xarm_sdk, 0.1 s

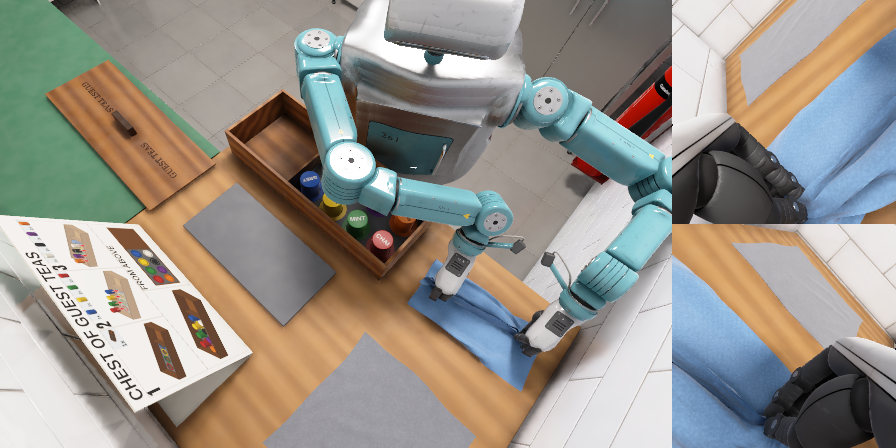R 479 149 20, -1 0 -100, 93 -36 -1, 0, tips 16 45 122, 22 54 125, 6 53 124. L 541 332 20, 0 0 -100, -92 39 0, 0, tips 14 -38 125, 22 -49 125, 4 -47 124. Base. Camera 775 -49 844, -43 -8 -90, -25 97 3
right.set_servo_cartesian([478.7, 149.1, 20.4, -179.5, 0.3, 69.0])
right.set_gripper_position(0)
right.move_thumb(16.1, 44.9, 122.4)
right.move_index(21.9, 54.3, 124.5)
right.move_middle(6.2, 52.6, 124.0)
left.set_servo_cartesian([540.7, 332.0, 20.1, 180.0, 0.2, -112.9])
left.set_gripper_position(0)
left.move_thumb(14.4, -38.1, 124.5)
left.move_index(21.6, -49.2, 125.3)
left.move_middle(3.8, -46.9, 123.8)
base.move(0.0, 0.0, 0.0)

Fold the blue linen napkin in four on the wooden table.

right.set_servo_cartesian([478.6, 149.1, 19.7, -179.5, 0.3, 69.0])
right.move_thumb(20.4, 76.3, 104.0)
right.move_index(19.8, 32.4, 113.1)
right.move_middle(4.6, 43.1, 118.5)
left.set_servo_cartesian([541.7, 331.9, 19.1, 180.0, 0.2, -113.0])
left.move_thumb(20.5, -77.7, 102.0)
left.move_index(17.0, -22.5, 110.3)
left.move_middle(5.2, -36.5, 117.1)
base.move(0.0, 0.1, 0.0)
